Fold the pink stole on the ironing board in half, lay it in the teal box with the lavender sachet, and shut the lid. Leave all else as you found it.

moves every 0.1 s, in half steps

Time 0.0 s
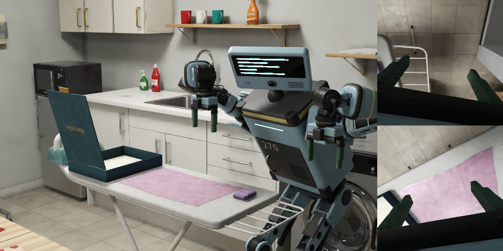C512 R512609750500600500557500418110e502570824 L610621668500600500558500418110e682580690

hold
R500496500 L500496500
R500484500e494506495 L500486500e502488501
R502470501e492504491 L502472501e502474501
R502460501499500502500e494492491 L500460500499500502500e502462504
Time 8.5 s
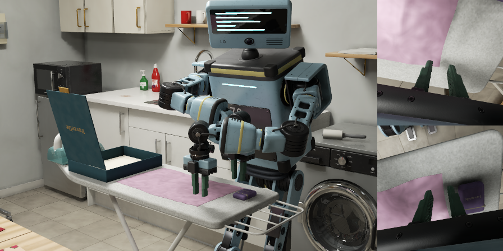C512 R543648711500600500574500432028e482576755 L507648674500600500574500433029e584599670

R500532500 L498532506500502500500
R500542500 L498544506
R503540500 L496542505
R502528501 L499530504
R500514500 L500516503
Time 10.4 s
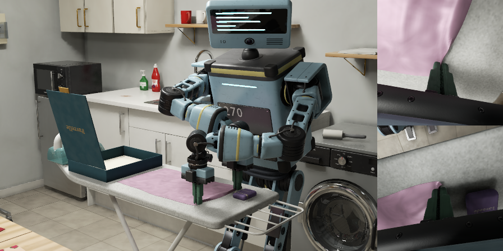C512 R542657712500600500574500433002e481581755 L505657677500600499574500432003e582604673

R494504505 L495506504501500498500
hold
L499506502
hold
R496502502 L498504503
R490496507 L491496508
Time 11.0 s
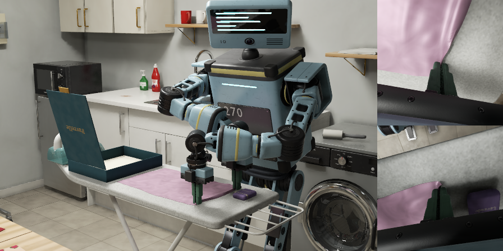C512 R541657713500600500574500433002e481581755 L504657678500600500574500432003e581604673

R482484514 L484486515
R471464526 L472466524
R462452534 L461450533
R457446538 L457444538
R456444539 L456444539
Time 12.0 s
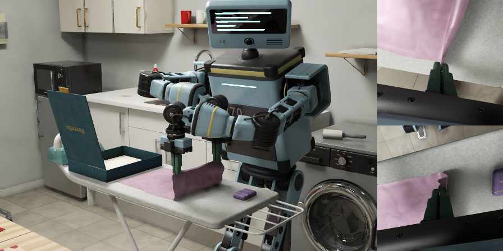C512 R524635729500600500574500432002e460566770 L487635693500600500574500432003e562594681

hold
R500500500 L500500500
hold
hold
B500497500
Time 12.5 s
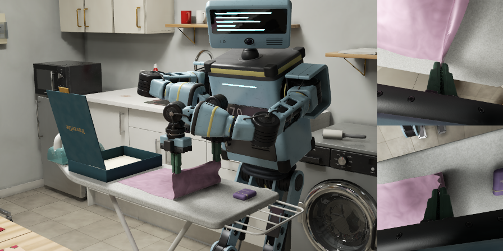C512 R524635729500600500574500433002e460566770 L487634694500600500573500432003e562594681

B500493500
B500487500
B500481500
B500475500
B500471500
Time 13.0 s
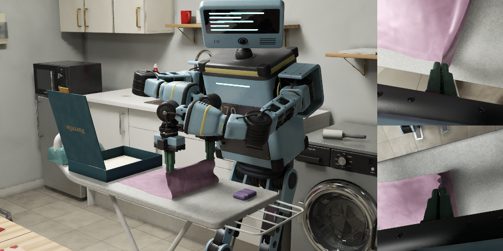C512 R517635735500600500574500433002e454566776 L480634700500600500573500432003e556594686

B500469500
B501467500
B501465500
B500465500
B500466500
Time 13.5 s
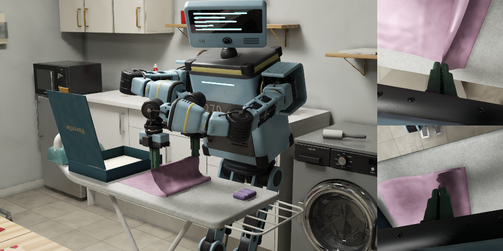C512 R502635748500600500574500433002e440566788 L465635713500600500573500432003e542594699

B500467500
B501470500
B501473500
B500477500
B500482500
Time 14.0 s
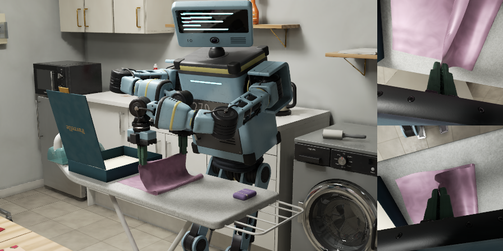C512 R491635758500600500574500433002e428566799 L454635723500600500573500432003e530594709

B500488500
B500494500
hold
hold
hold
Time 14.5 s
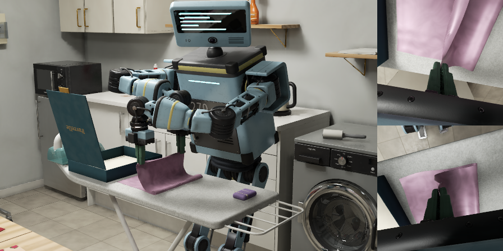C512 R490635759500600500574500433002e426566801 L453634724500600500573500432003e528594711

hold
hold
R491510508 L490510507
R480522517 L480522517
R463536530 L465538531
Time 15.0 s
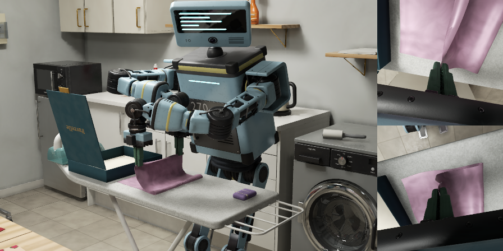C512 R487638762500600500574500433002e424567803 L450638727500600500574500432003e526594713

R452548542 L450548540
R447554545 L445554544
R447556545 L447554545
R453550540 L453550540
R462542534 L461544533499500502500
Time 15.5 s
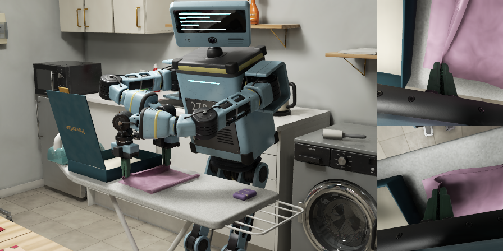C512 R473653774500600500574500433002e414575816 L436652739501600500574500432003e513598728

R473530523 L473530523
R486518512500500500517 L486518512499500502517
R494508505
L499502502
L500500500
R501498498 L500498500
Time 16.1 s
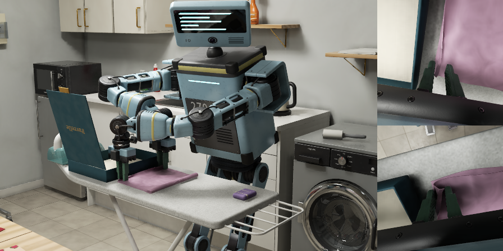C512 R470656777500600500574500433019e411577820 L433655741500600500574500432020e510599734

R501490498 L501490498
R504478495500500500506 L502478497500500500505
R513464490 L513464490
R524456481500500500508e513470475 L524454481500500500508
R541456465e527470457 L539456464e535486446
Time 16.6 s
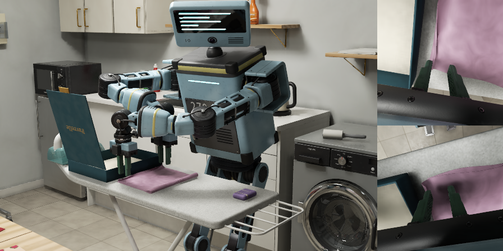C512 R473649774500600500574500433029e413573817 L436648739500600500574500432030e513597729

R553462452500500500503 L553464452
R562476444 L563478445
R567490440 L568490441503500500503
R570502440 L570502440
R570510440 L570508440
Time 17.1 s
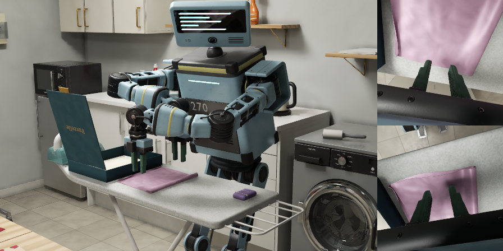C512 R490644759500600500574500433032e427571800 L452643723499600500574501432033e529598712

R567512440 L568512441
R563512445 L563514445
R548508458 L547508457e547500473
R530506473 L530506473e530496483
R512504487 L514502488
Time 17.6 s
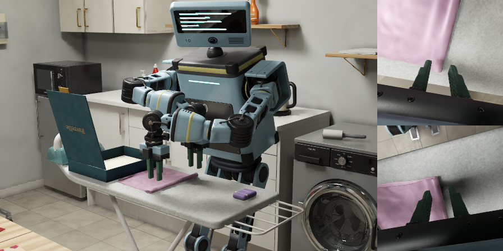C512 R504646746500600500574500433032e442575788 L466645711500600500574500432033e544600704

hold
R500500500
hold
hold
hold
R497506500 L498508499
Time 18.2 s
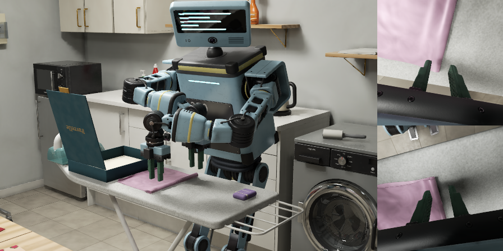C512 R505646745500600500574500433032e442575788 L467646710500600500574500432033e544600703

R494518501 L500518497
R490530500 L499532494
R487538500 L498540493498500499500
R487538500 L498540493
R489532502 L498534493
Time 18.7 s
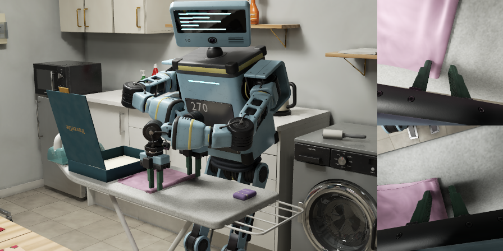C512 R502655745500600500574500433032e441580789 L467655708500600500574499432033e544603705

R492522501 L498524496
R497514500 L498514499
R500508500 L500510500
R500508500
L500508500
hold
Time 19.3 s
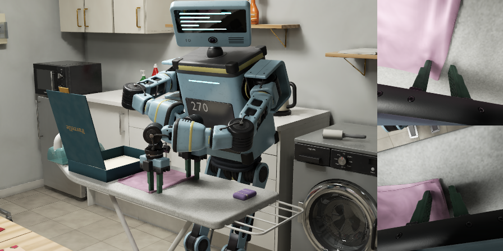C512 R501657746500600500574500433033e441581789 L466656708500600500574500432033e544604706

hold
R498508503501502498493 L497508500500498497493
R495508504501502498484 L495508504500498497484
R495508504 L494508505500500500500
R496508502498500499491 L497508500498500499491
R495508504 L496508502
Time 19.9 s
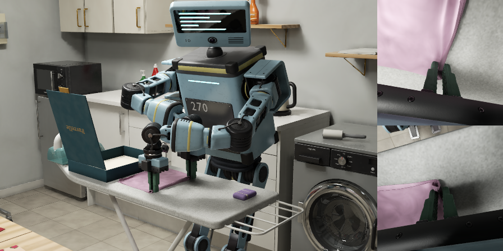C512 R500657747500600500573500432008e440581790 L465657710499600500574500432008e542604706

R492508507 L496508502500500497495
R491508508 L495508504
R491508508 L495508504
hold
R494508505
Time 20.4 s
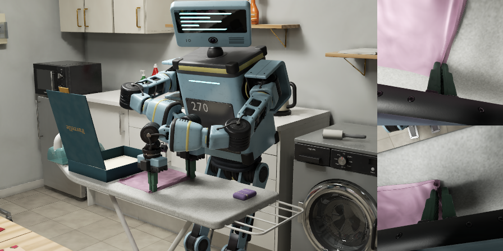C512 R499657747500600499573499432008e438581791 L464656710500600499574499432002e541604707

hold
hold
R495494504 L495494504
R494476505 L494474505502500501500
R495444504502498501495 L494444505
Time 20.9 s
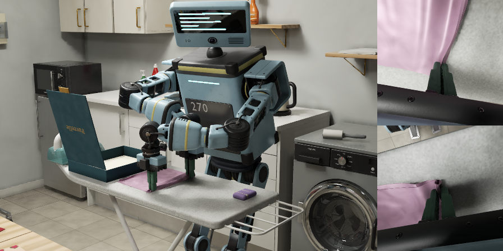C512 R498656748500600500573500432006e437580791 L464656711501600500574499432002e541603707

R496420502500498503493 L498422503500500503500
R499410502 L499408502
R502404501498500503500 L500402500498500503500e496450485
R503400500495500504500 L500398500495500504500e501426478
R501398498495500504500 L502396497494500505500e505410476
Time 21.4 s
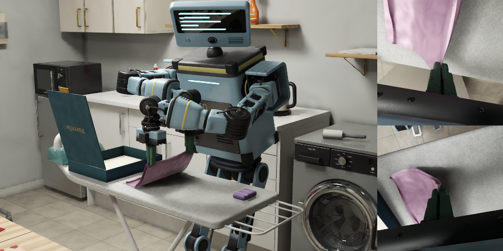C512 R498633748498600498574501433002e436565792 L463632711498600498574501432002e540590702

R501398498496500505500 L502396497495500506500e507408480
R502398497495500506500 L502396497496500505500e505414486
R502398497495500506500 L502396497495498504500e505412494
R504404498496500505500 L504402498495498504500e506416499
R504424498495500504500 L501422498498500503500e508430503
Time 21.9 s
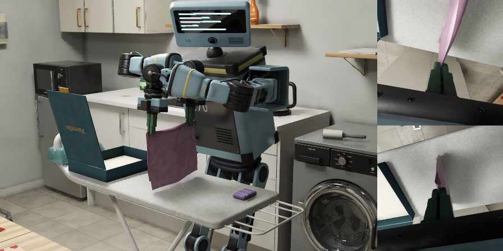C512 R499601747493599493574501433002e439548794 L464600710492599492574500433002e542566699

R501454498 L501452498499500502500e505458504
R500478497 L501478498
hold
R500500500
hold
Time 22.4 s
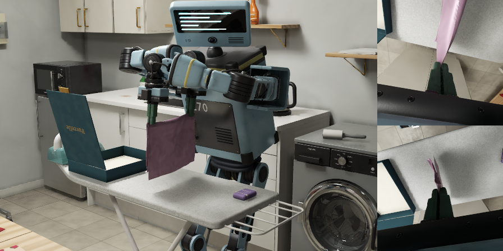C512 R499595747492599492574500432002e439545795 L464594710492599491574500433002e542560700

hold
B500499500
L498500499 B499495500
B499489500
B499484500
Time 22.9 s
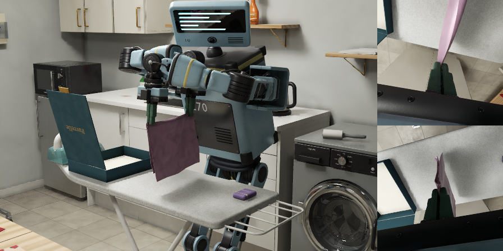C512 R498595748492599492574501432002e438545797 L463594711492599492574500433002e541560702

B498480500
B497476500
B497473501
B497470501
B497467500
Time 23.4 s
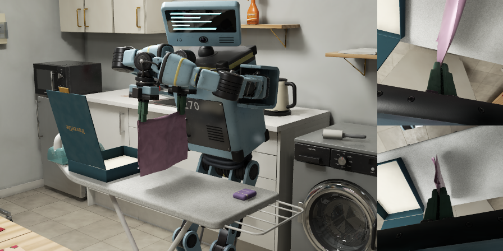C512 R489595759492599492574500433002e429545807 L454594722492599491574500433002e532560712

B496465500
B496464500
B496463501
B496463501
B497465500
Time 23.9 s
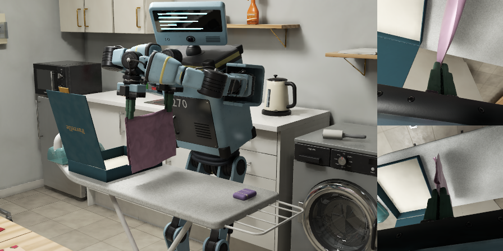C512 R475595774492599492574500433002e416545822 L441594737492599491574500433002e519560727

B497466500
B497467500
B497469501
B497473500
B497477500
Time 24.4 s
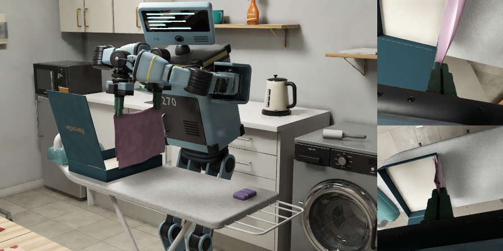C512 R463595787492599492574500433002e404545835 L429594750492599491574500433002e507560740

B498480500
B498484501
B499489500
B499494500
hold
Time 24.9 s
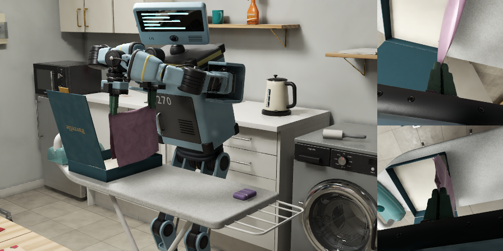C512 R458595793492599491574500433002e399545840 L424594756492599491574500433002e502560746

hold
hold
hold
hold
hold
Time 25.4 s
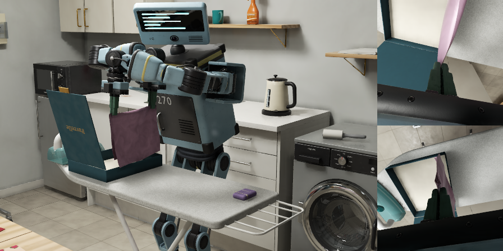C512 R458595793492599492574500433002e399545840 L424594755492599491574500433002e502560746

R496508489 L496508489
R488518479 L489518477
R483538475 L485540474
R479556477497500500500 L481558479
R476570495 L478572496
